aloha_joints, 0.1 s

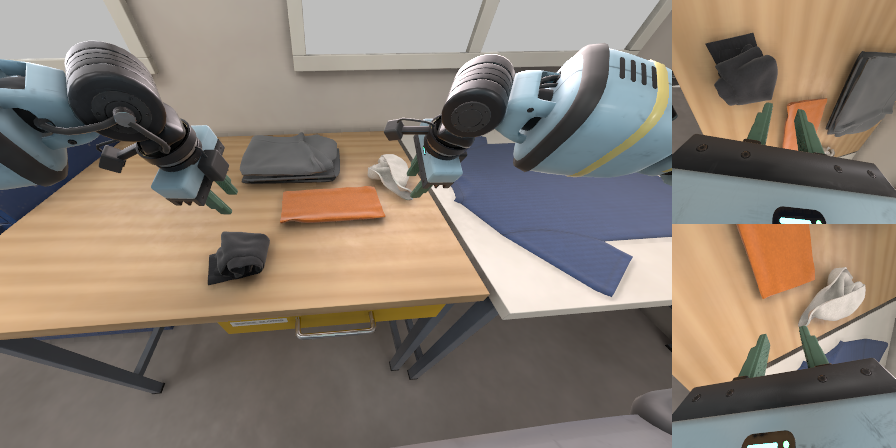R joints 135 44 -92 103 78 -81 -27, 605 -216 930, 42 0 -91, 91 -5 42, 42. L joints 144 41 -99 105 -88 75 -36, 568 162 945, 33 -12 -94, 93 -16 34, 32. Torso joints 309. Base. Head -6 46. Camera 224 -8 1211, 70 -7 -72, -10 -99 0
[2.508, 0.716, -1.733, 1.840, -1.543, 1.312, -0.620, 0.29, 2.350, 0.775, -1.600, 1.801, 1.358, -1.420, -0.472, 0.39, 0.309, 0.000, 0.000, 0.000, -0.101, 0.797]

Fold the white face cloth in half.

[2.507, 0.715, -1.733, 1.840, -1.544, 1.312, -0.620, 0.29, 2.330, 0.771, -1.587, 1.752, 1.372, -1.417, -0.402, 0.39, 0.309, 0.000, 0.000, 0.000, -0.100, 0.795]
